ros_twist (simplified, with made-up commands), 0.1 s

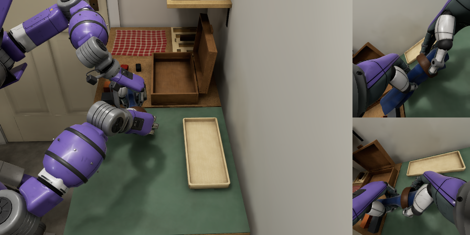R 565 -28 972, -25 79 -56, 93 2 -38, 65, tips 15 10 125, 21 89 125, 4 91 125, -13 85 122. L 553 41 954, 0 4 -100, -100 -3 0, 10, tips 17 -30 125, 20 -57 126, 4 -52 125, -13 -49 123. Base. Camera 649 -789 1634, 4 75 -66, 100 -4 2

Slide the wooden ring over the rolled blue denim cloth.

right_twist: {linear: {x: -0.025, y: 0.079, z: -0.010}, angular: {x: 0.00, y: 0.00, z: 0.00}}
right_gripper: {position: 0.050}
right_thumb: {thumb_x: 0.000, thumb_y: 0.000, thumb_z: 0.000}
right_index: {index_x: 0.000, index_y: 0.000, index_z: 0.000}
right_middle: {middle_x: 0.000, middle_y: 0.000, middle_z: 0.000}
right_ring: {ring_x: 0.000, ring_y: 0.000, ring_z: 0.000}
left_twist: {linear: {x: 0.000, y: 0.000, z: 0.000}, angular: {x: 0.00, y: 0.00, z: 0.00}}
left_gripper: {position: 0.000}
left_thumb: {thumb_x: 0.000, thumb_y: 0.000, thumb_z: 0.000}
left_index: {index_x: 0.000, index_y: 0.000, index_z: 0.000}
left_middle: {middle_x: 0.000, middle_y: 0.000, middle_z: 0.000}
left_ring: {ring_x: 0.000, ring_y: 0.000, ring_z: 0.000}
cmd_vel: {linear: {x: 0.000, y: 0.000}, angular: {z: 0.00}}
